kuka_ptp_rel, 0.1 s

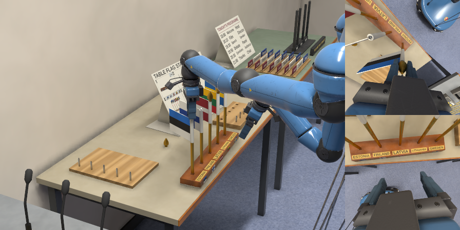R joints 17 0 130 0 -104 -20, 464 -335 954, 42 -13 -90, 2 -99 15, 94. L joints -34 76 20 1 -97 -116, 640 -160 1060, -3 1 -100, -51 86 2, 24. Torso joints 677. Base. Camera -32 1555 1865, 37 -84 -40, -92 -40 -1

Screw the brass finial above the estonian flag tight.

L: PTP_REL {A1 0.04, A2 -0.30, A3 0.65, A4 -0.03, A5 -0.45, A6 -12.12}
L: GRIP(0.0)
